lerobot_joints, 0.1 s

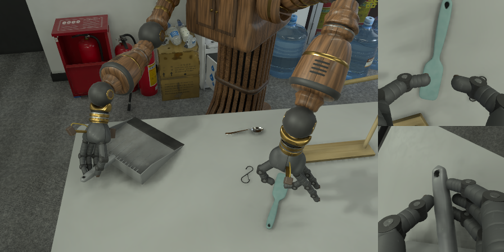R joints 60 -18 30 5 -49 109, 847 60 805, 60 36 -72, 1 -89 -45, 23, tips 0 -18 145, 23 16 146, 0 23 146, -23 16 146. L joints -51 137 84 -38 40 -74, 563 527 823, 7 0 -100, 37 -93 3, 25, tips 0 22 129, 23 -102 129, 0 -21 131, -23 -102 129. Torso joints 628. Camera 1145 685 1584, -56 -46 -69, -63 78 -1
{"right_j1.pos": 60.1, "right_j2.pos": -18.4, "right_j3.pos": 29.5, "right_j4.pos": 5.4, "right_j5.pos": -48.6, "right_j6.pos": 108.8, "right_grip.pos": 18, "right_thumb_x.pos": 0.0, "right_thumb_y.pos": -17.7, "right_thumb_z.pos": 144.7, "right_index_x.pos": 23.0, "right_index_y.pos": 15.7, "right_index_z.pos": 146.1, "right_middle_x.pos": 0.0, "right_middle_y.pos": 23.0, "right_middle_z.pos": 146.1, "right_ring_x.pos": -23.0, "right_ring_y.pos": 15.9, "right_ring_z.pos": 146.2, "left_j1.pos": -50.5, "left_j2.pos": 137.1, "left_j3.pos": 83.8, "left_j4.pos": -37.8, "left_j5.pos": 39.9, "left_j6.pos": -74.4, "left_grip.pos": 20, "left_thumb_x.pos": 0.0, "left_thumb_y.pos": 22.0, "left_thumb_z.pos": 128.7, "left_index_x.pos": 23.0, "left_index_y.pos": -102.2, "left_index_z.pos": 129.1, "left_middle_x.pos": 0.0, "left_middle_y.pos": -20.6, "left_middle_z.pos": 130.7, "left_ring_x.pos": -23.0, "left_ring_y.pos": -102.4, "left_ring_z.pos": 129.2, "t1.pos": 628.4}

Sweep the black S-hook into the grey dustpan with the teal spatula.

{"right_j1.pos": 60.0, "right_j2.pos": -18.4, "right_j3.pos": 29.8, "right_j4.pos": 5.4, "right_j5.pos": -48.8, "right_j6.pos": 108.9, "right_grip.pos": 6, "right_thumb_x.pos": 0.0, "right_thumb_y.pos": -12.5, "right_thumb_z.pos": 142.7, "right_index_x.pos": 23.0, "right_index_y.pos": 11.0, "right_index_z.pos": 144.2, "right_middle_x.pos": 0.0, "right_middle_y.pos": 19.9, "right_middle_z.pos": 144.8, "right_ring_x.pos": -23.0, "right_ring_y.pos": 12.7, "right_ring_z.pos": 145.3, "left_j1.pos": -56.8, "left_j2.pos": 139.0, "left_j3.pos": 80.1, "left_j4.pos": -34.2, "left_j5.pos": 36.8, "left_j6.pos": -83.0, "left_grip.pos": 21, "left_thumb_x.pos": 0.0, "left_thumb_y.pos": 22.7, "left_thumb_z.pos": 129.1, "left_index_x.pos": 23.0, "left_index_y.pos": -102.3, "left_index_z.pos": 129.0, "left_middle_x.pos": 0.0, "left_middle_y.pos": -21.0, "left_middle_z.pos": 130.6, "left_ring_x.pos": -23.0, "left_ring_y.pos": -102.4, "left_ring_z.pos": 129.4, "t1.pos": 628.5}
